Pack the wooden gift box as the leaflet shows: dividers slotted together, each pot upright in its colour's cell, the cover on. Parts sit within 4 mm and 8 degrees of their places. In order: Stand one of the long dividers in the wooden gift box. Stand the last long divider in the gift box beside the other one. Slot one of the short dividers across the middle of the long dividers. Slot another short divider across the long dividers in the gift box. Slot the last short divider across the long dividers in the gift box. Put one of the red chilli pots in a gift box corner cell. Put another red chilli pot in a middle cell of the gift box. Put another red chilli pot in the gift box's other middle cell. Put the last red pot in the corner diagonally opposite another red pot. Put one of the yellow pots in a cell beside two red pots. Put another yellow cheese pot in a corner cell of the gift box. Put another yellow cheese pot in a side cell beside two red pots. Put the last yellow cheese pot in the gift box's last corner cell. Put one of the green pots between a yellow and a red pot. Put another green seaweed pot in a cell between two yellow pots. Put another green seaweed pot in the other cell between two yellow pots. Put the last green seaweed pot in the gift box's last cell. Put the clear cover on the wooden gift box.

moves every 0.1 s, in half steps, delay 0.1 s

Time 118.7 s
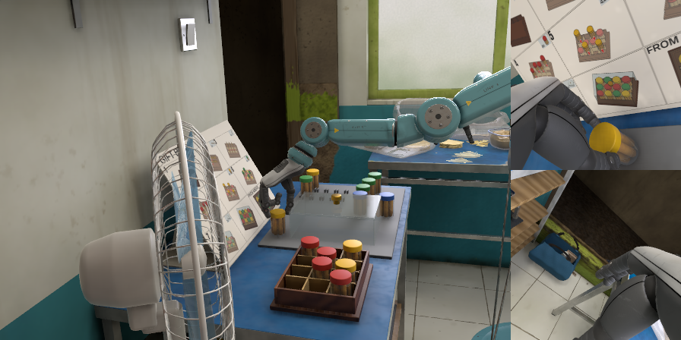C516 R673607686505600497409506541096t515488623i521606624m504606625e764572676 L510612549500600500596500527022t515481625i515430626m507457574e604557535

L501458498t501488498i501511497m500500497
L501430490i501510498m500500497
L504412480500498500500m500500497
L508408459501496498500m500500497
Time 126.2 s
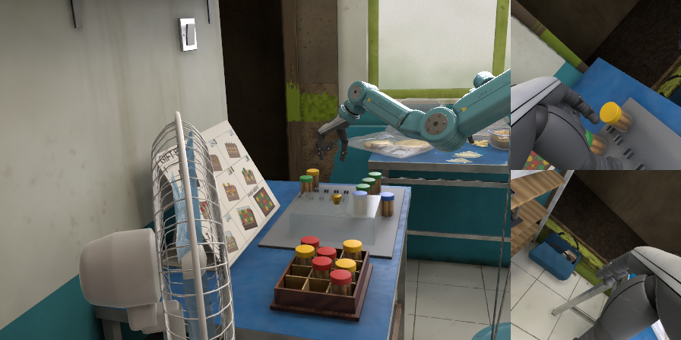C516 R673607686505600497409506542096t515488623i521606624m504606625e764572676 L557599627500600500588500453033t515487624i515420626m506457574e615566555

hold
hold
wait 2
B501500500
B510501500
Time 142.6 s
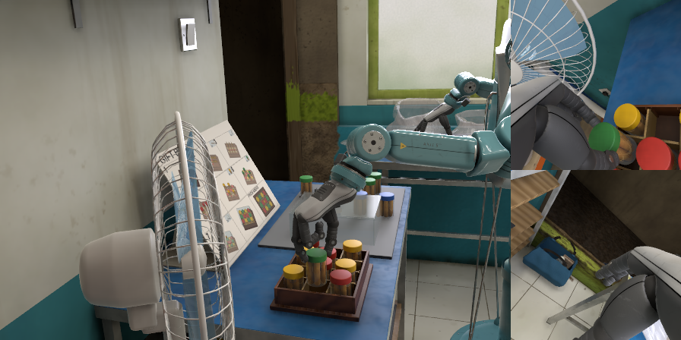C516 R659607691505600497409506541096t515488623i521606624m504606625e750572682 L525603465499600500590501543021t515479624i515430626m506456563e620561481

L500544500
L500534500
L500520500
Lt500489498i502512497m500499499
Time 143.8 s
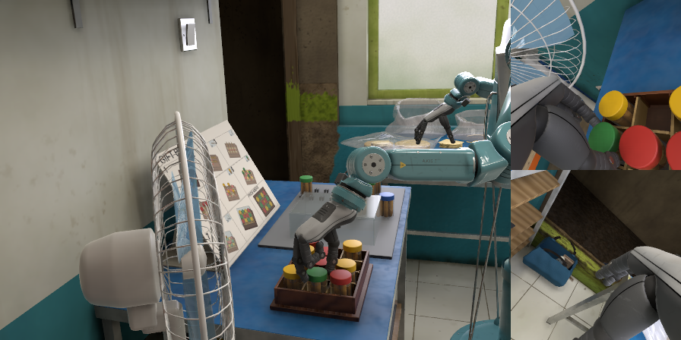C516 R659607691505600497409506541096t515488623i521606624m504606625e750572682 L525611465499600500590501543024t515481624i515428626m506455562e620563483

L500496500t500500499i500501500
L501482504t500505500i500494500m500501502
L500466513502502501500t500506500i500492500m500502506
L504462543502506501500m500501508
L506466575500510500500m500501507
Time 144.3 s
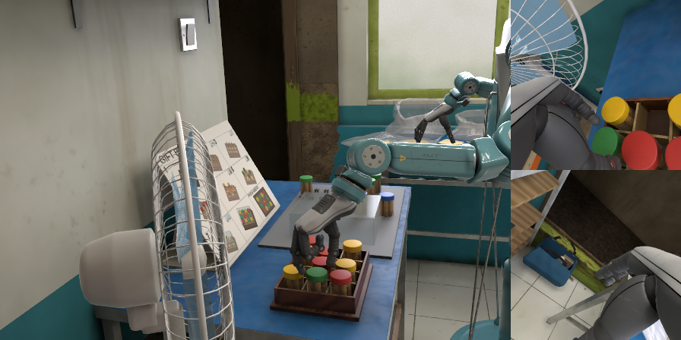C516 R659607691505600497409506541096t515488623i521606624m504606625e750572682 L525606467498600501591501542031t515485624i515422626m506456566e620563482

L508478597498512499500m500500506
L508486605501514498500e500510508
L508492609501514498500m500500503
L508496609500514500500
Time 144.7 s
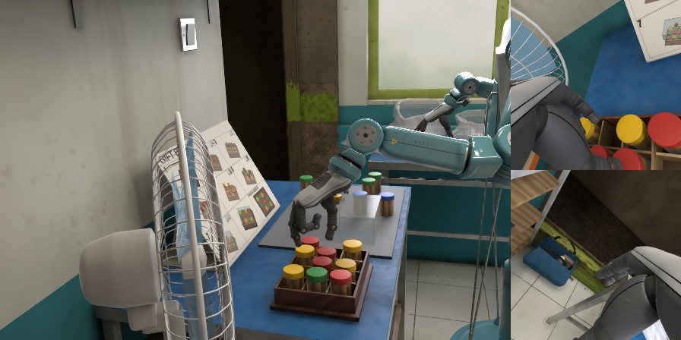C516 R659607691505600497409506541096t515488623i521606624m504606625e750572682 L527602491499600500595501532033t515487624i515420626m506457573e621565483

L508498609502514501500
L508500609502514499500
L508500609501516498500
L510500610500516500500
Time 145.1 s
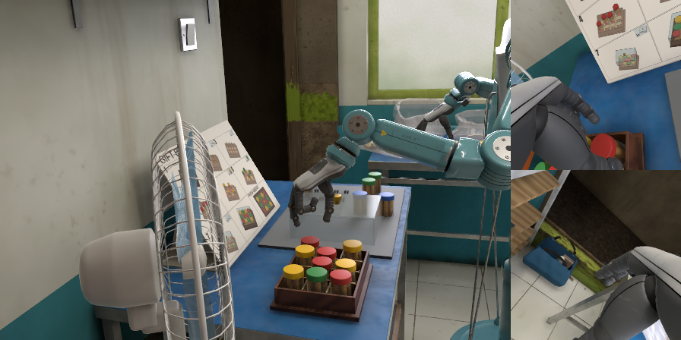C516 R659607691505600498409506541096t515488623i521606624m504606625e750572682 L528601511499600500597501524034t515487624i515420626m506457574e619569488

L508500609500514500500
L508500609500514500500
L508500609500514500500
L509500607501514498500
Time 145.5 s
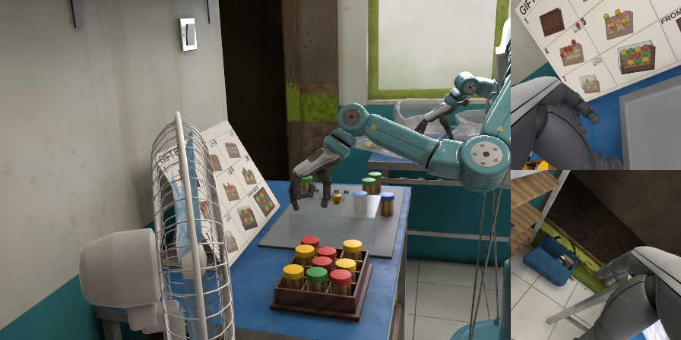C516 R659607691505600498409506541096t515488623i521606624m504606625e750572682 L530601537499600500599501512034t515487624i515420626m506457574e613574500

L509500607502514499500
L508500609502514501500
L508500609500514500500
L508500609500514500500
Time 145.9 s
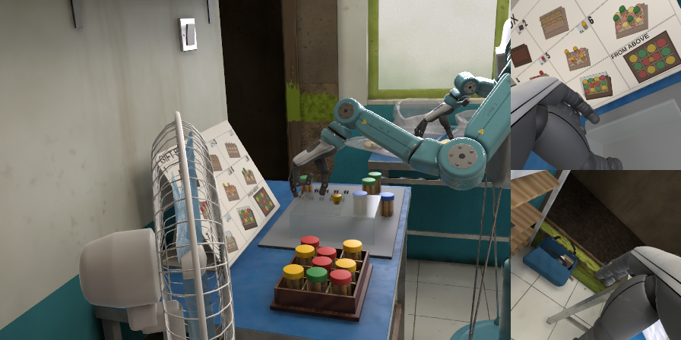C516 R659607691505600498409506541096t515488623i521606624m504606625e750572682 L531601560500600500600500502034t515487624i515420626m506457574e607576514

L508500609500514500500
L511500608500514500500
L511500608500516500500
L509502607500516500500
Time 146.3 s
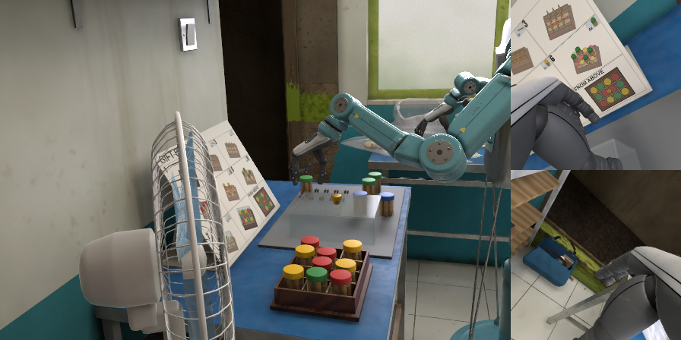C516 R659607691505600498409506541096t515488623i521606624m504606625e750572682 L533601580500600500600500493034t515487624i515420626m506457574e604577525

L508502609502514501500e487484571
L508502609502514501500e488482572
L508504605500514500500e492480573
L509508599500512500500
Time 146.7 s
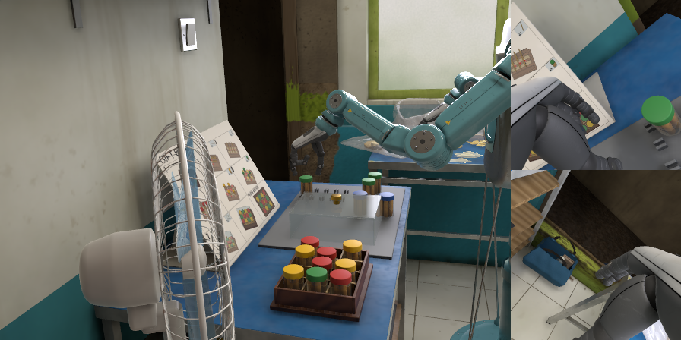C516 R659607691505600498409506541096t515488623i521606624m504606625e750572682 L534602606500600500598500481034t515487624i515420626m506457574e601573545

L507510580502510501500
L504514554502508501500
L503510526
hold
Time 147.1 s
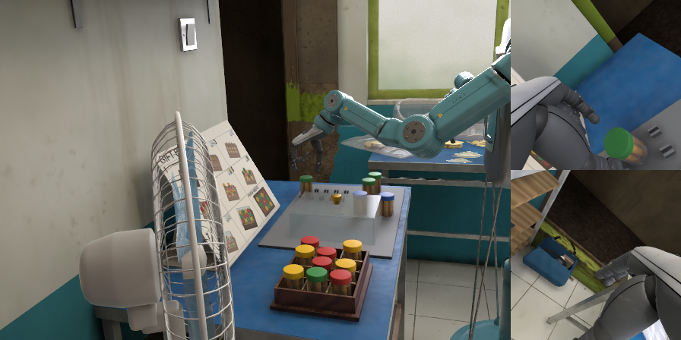C516 R659607691505600498409506541096t515488623i521606624m504606625e750572682 L535604619500600500597500475034t515487624i515420626m506457574e601570554

hold
hold
L498516499t501497500i500503500
L500532500t501495500i500505500
L500538500t500495500i500505500
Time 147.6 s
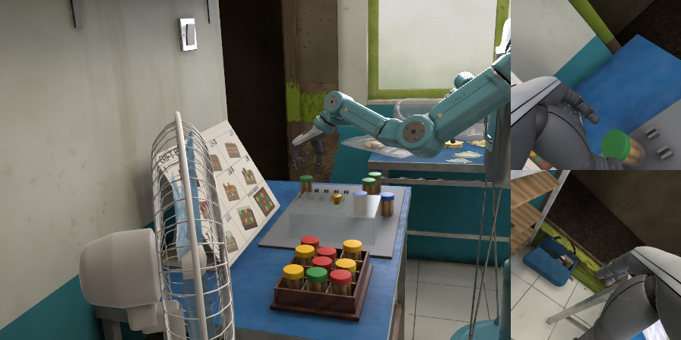C516 R659607691505600497409506541096t515488623i521606624m504606625e750572682 L535607619500600500597500475032t515486624i515421626m506457574e602571554

L501532498t500496500i500505500
L500518500t500496500i500506500
L500506500i500506500
L500500500t500496500i500506500
